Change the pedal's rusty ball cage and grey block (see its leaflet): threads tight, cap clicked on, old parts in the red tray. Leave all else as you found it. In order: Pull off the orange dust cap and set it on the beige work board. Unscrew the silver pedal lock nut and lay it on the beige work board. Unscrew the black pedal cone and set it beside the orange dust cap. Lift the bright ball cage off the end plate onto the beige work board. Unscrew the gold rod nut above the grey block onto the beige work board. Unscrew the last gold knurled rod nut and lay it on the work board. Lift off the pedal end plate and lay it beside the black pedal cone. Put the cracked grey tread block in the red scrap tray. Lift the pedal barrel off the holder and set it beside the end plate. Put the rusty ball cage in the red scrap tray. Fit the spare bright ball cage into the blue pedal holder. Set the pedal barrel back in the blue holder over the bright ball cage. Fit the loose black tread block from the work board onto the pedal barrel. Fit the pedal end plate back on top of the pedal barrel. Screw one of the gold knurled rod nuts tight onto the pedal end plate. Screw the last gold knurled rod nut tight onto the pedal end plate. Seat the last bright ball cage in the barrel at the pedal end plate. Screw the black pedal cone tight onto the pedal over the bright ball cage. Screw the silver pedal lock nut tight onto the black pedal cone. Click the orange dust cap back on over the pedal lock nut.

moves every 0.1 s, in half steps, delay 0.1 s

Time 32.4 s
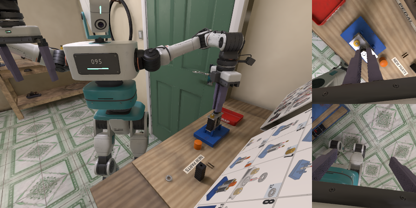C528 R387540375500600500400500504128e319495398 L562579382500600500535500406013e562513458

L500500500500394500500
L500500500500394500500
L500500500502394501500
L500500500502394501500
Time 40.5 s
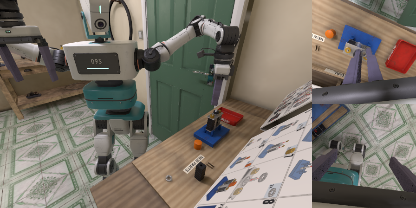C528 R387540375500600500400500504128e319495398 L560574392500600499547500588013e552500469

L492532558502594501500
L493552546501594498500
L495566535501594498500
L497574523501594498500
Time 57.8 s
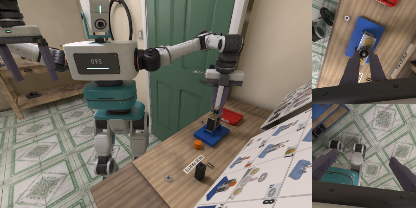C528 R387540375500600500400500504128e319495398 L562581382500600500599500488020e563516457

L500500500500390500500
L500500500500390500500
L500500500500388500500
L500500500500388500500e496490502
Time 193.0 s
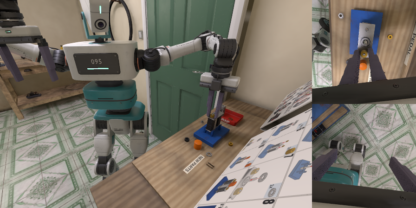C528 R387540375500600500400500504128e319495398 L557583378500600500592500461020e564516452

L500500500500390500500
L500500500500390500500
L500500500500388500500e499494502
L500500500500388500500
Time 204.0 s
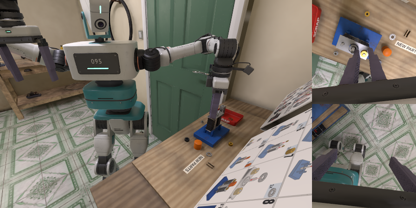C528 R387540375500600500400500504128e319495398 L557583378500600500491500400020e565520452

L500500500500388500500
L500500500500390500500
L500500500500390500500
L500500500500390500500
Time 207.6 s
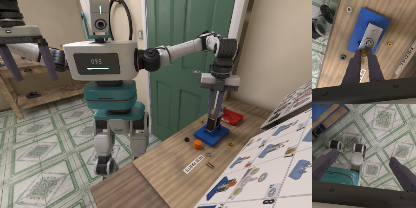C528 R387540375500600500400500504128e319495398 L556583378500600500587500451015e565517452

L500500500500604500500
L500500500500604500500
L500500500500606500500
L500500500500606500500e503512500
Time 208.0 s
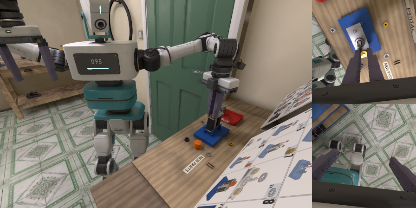C528 R387540375500600500400500504128e319495398 L556583378500600500526500403016e565518452

L500500500500604500500
L500500500500604500500
L500500500500606500500
L500500500500600500500
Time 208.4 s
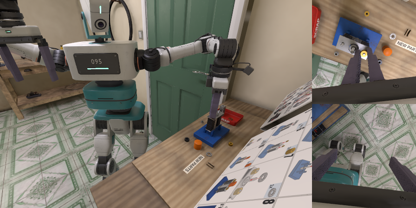C528 R387540375500600500400500504128e319495398 L557583378500600500451500413016e565520452

L500500500500562500500
L500500500500522500500
hold
hold
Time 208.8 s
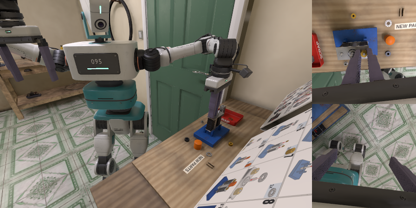C528 R387540375500600500400500504128e319495398 L557583378500600500429500429015e565520452

L500500500500528500500
L500500500500554500500
L500500500500564500500
L500500500500558500500e502508501
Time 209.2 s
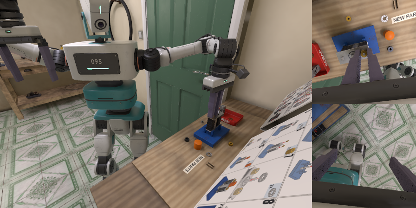C528 R387540375500600500400500504128e319495398 L557583378500600500411500455016e565521452

L500500500500536500500
L500500500500514500500
hold
hold
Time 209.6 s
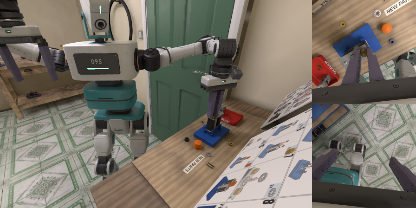C528 R387540375500600500400500504128e319495398 L557583378500600500405500470015e566522452

L500500500500500500510
L500500500500500500505
hold
hold
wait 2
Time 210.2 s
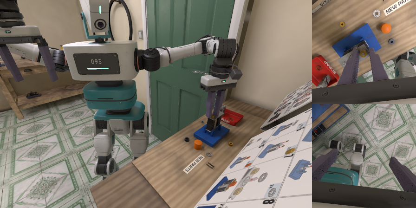C528 R387540375500600500400500504128e319495398 L556583378500600500405500470020e566522452

hold
hold
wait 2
L500472500500498500500
L501448498500488500500
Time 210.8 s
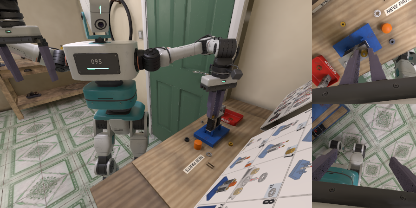C528 R387540375500600500400500504128e319495398 L557583378500600500405500469020e566522452

L511446493500452500500
L525458485500414500500
L543478473502398501500
L557496464502396501500
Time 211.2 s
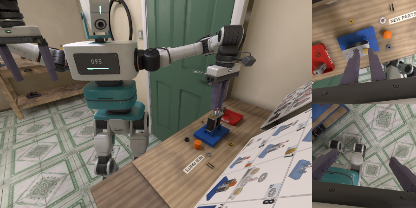C528 R387540375500600500400500504128e319495398 L560572375500600500427500431020e567522447

L559514463500394500500e508518465
L552530468500394497500
L541550474500396497500
L529566483501396498500
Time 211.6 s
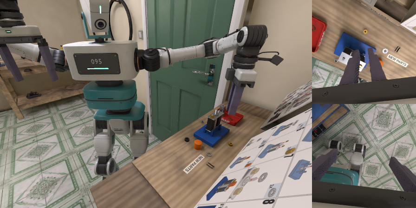C528 R387540375500600500400500504128e319495398 L572576368500600500499500400020e568525441

L520572488498394499500
L513576493498394499500
L508576496498396499500
L505576497500396500500
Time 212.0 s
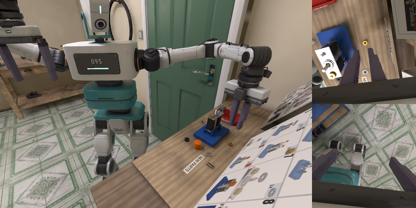C528 R387540375500600500400500504128e319495398 L576593365500600500570500429020e568525440

L503568497500400500500
L500556500500410500500
L500532500498446499500
L500510500498482499500
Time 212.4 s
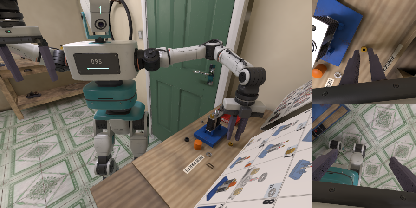C528 R387540375500600500400500504128e319495398 L577606365500600500600500490020e568525438

hold
hold
L500512500
L500526500
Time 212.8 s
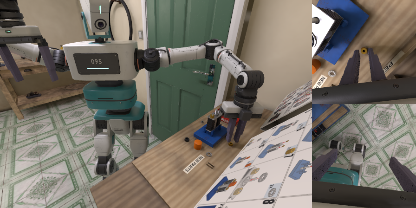C528 R387540375500600500400500504128e319495398 L577607365500600500600500493020e568525438

L500528500
L500522500
L500510500500500500500
hold
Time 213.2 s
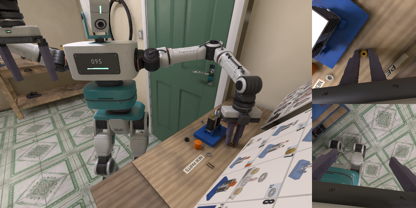C528 R387540375500600500400500504128e319495398 L577612365500600500600500493020e568526437

L500500500500500500480
hold
hold
hold
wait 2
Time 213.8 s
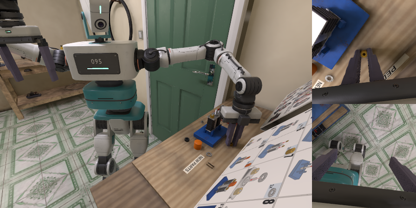C528 R387540375500600500400500504128e319495398 L577612365500600500600500493015e568526437

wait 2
L500476500500480500500
L500450500500456500500
L499432502500430500500
L499426502500410500500e499498507
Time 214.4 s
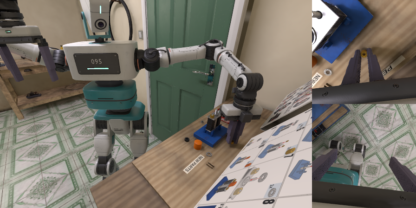C528 R387540375500600500400500504128e319495398 L577605365500600500599500516015e568524439

L497424503502400501500e499500507
L496424505502398501500e499498507
L495424509500398500500e499494504
L494424513500398500500e498494509
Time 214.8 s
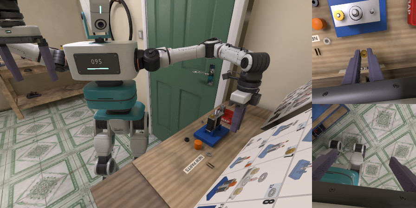C528 R387540375500600500400500504128e319495398 L576588366500600500562500579015e568523441

L492428519500398500500
L490432525500400500500
L484446536500400500500
L479462545500398500500
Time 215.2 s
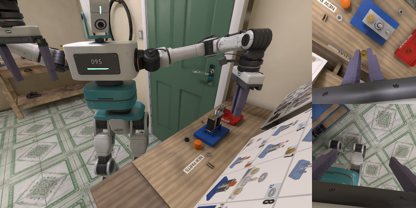C528 R387540375500600500400500504128e319495398 L574573371501600500490500600015e567520445

L473482555499398502500
L472496563499400502500e476468568
L476508555500404503500
L483514537500414503500
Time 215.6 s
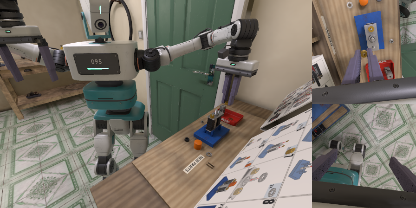C528 R387540375500600500400500504128e319495398 L569570383501600500425501566015e562513459

L491512518502446501500
L498504506
hold
hold
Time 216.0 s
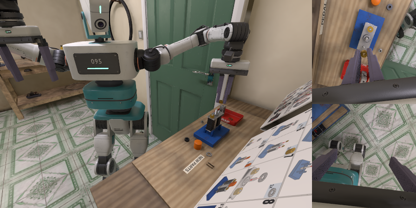C528 R387540375500600500400500504128e319495398 L567572387500600500408500538015e560511461

L501520498
L501542498
L501546498
L501538498
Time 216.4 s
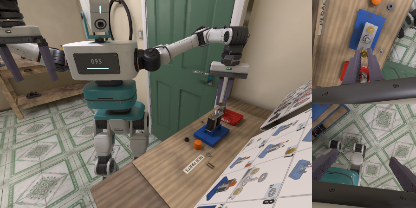C528 R387540375500600500400500504128e319495398 L567577387500600501408500538015e560512461

L500530500
L500522500
L500512500
hold
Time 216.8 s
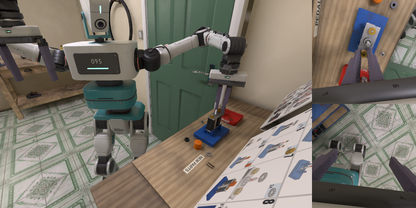C528 R387540375500600500400500504128e319495398 L567583387500600501408500538015e560512461

hold
L500502500500502500500
L500502500500512500500
L500502500500548500500
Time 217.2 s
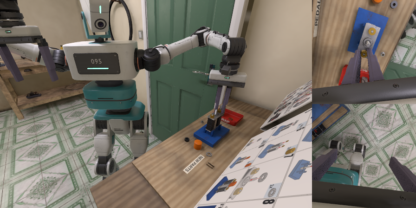C528 R387540375500600500400500504128e319495398 L567583387500600500409500542015e560512461

L500502500500586500500e504516501
L500502500500604500500
L500502500500608500500
L500502500500608500500
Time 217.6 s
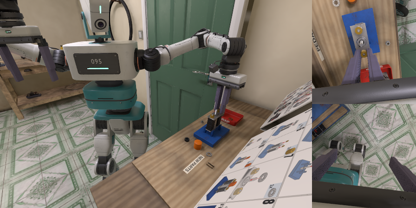C528 R387540375500600500400500504128e319495398 L567583387500600500458500591015e561515462

L501502498500606500500e506520499
L501502498500606500500
L500500500500606500500
L500500500500606500500
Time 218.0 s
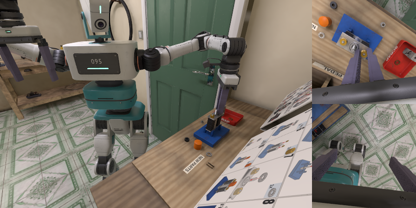C528 R387540375500600500400500504128e319495398 L567583387500600500536500593015e562518462

L500500500500606500500
L500500500500606500500
L500500500500606500500e504516498
L500500500500606500500
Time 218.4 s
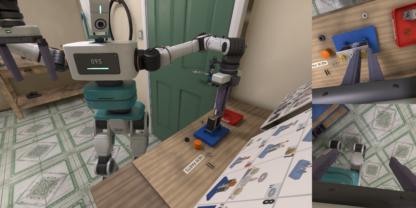C528 R387540375500600500400500504128e319495398 L567583387500600500592500539015e562520462

L500500500500606500500
L500500500500606500500
L500500500500606500500
L500500500500606500500e503512497
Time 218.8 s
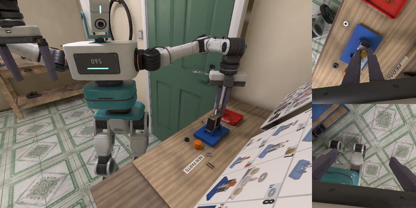C528 R387540375500600500400500504128e319495398 L567583387500600500592500461015e563522461

L500500500500606500500
L500500500500606500500
L500500500500606500500
L500500500500608500500e502510501
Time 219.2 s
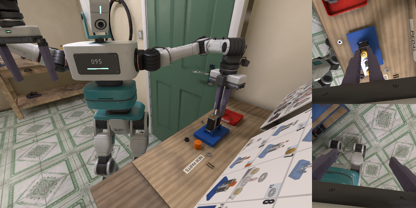C528 R387540375500600500400500504128e319495398 L567583387500600500536500407015e563523461

L500500500500608500500
L500500500500606500500
L500500500500606500500
L500500500500606500500e503512497
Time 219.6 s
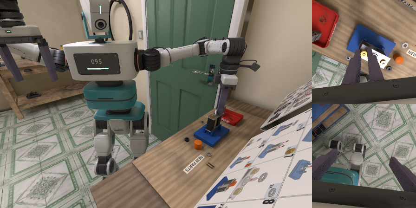C528 R387540375500600500400500504128e319495398 L567583387500600500458500409015e563525461

L500500500500598500510
L500500500500560500505
L500500500500510500500
L500500500500454500500
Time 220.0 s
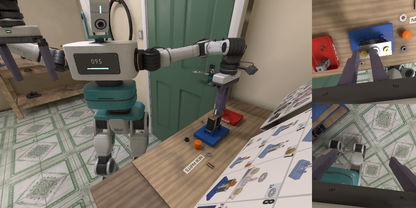C528 R387540375500600500400500504128e319495398 L567583387500600500423500436020e564526461

L500500500500410500500
L500500500500392500500e499494502
L500500500500390500500
L500500500498390499500
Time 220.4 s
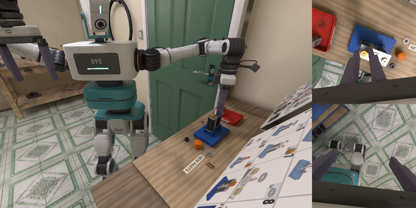C528 R387540375500600500400500504128e319495398 L567583387500600500486500401020e563525461

L500500500500390500500e499496502
L500500500500390500500
L500500500500388500500
L500498500500388500500
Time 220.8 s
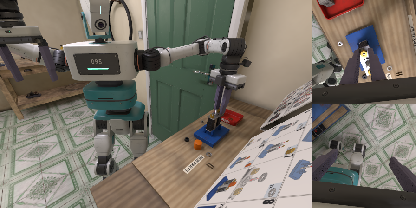C528 R387540375500600500400500504128e319495398 L567583387500600500564500424020e563523461

L500500500500390500500e500496500
L500500500500390500500
L500500500500390500500
L500500500500390500500
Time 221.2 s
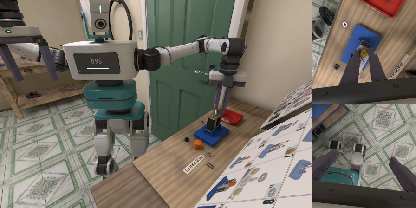C528 R387540375500600500400500504128e319495398 L567583387500600500600500496020e563521462

L500500500500390500500e498494499
L500500500500390500500
L500500500500388500500
L500500500499388502500
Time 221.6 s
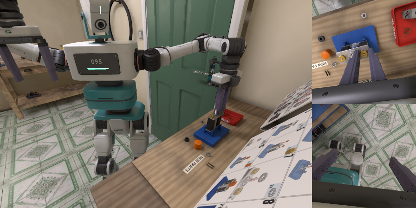C528 R387540375500600500400500504128e319495398 L567583387501600500570499572020e562519461

L498500499499390502500e497492503
L500500500500390500500
L500500500500390500500
L500500500500390500500
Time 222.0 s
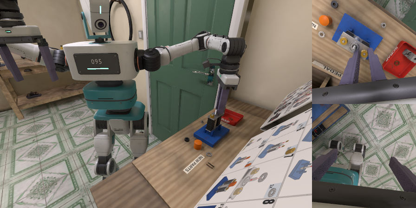C528 R387540375500600500400500504128e319495398 L567583387500600500494500600020e561516462

L500500500500390500500e498492499
L500500500500390500500
L500500500500398500480
L500500500500438500500
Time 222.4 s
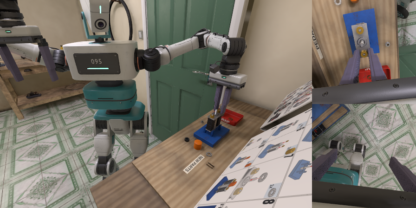C528 R387540375500600500400500504128e319495398 L567583387500600500424500565020e561513461

hold
L500500500500500500500
hold
hold
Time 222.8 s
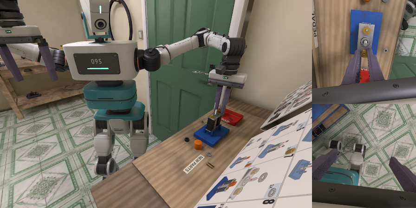C528 R387540375500600500400500504128e319495398 L567583387500600500419500558016e561513461

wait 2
L500500500500548500500
L500500500500594500500
L500500500500608500500e505520504
L500500500500610500500
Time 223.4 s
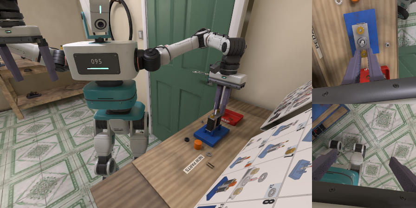C528 R387540375500600500400500504128e319495398 L567583387500600500452500588016e561515461

L500500500500610500500
L500500500500610500500
L500500500500610500500
L500500500500610500500e504516498
